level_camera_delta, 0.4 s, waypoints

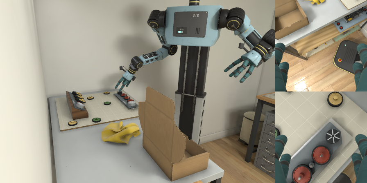R -110 420 1406, -50 85 19, 35 0 94, 111, tips 19 -63 132, 19 64 132, -19 64 132, -19 -64 132. L 462 209 914, -65 76 3, 9 4 99, 112, tips 19 66 131, 19 -66 131, -19 -66 131, -19 66 131. Base. Camera 1374, 0 31 95, 100 -2 0

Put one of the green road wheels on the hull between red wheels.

R488503487500494499465t500520499i500482499m500480499r500519499 L500500500 B500500500
